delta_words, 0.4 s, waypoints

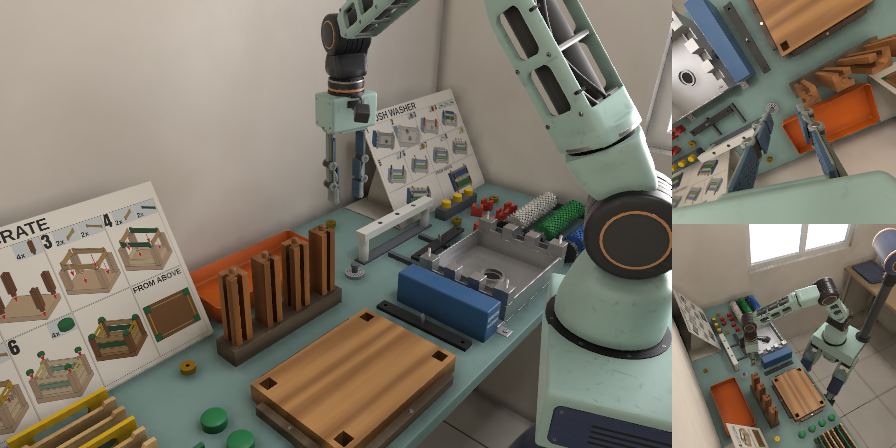R 20 416 973, 1 100 0, -84 0 -55, 42. Base. Camera 654, 0 45 89, 100 0 0

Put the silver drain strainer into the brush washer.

R right 20 down 70 away 70 cw 8
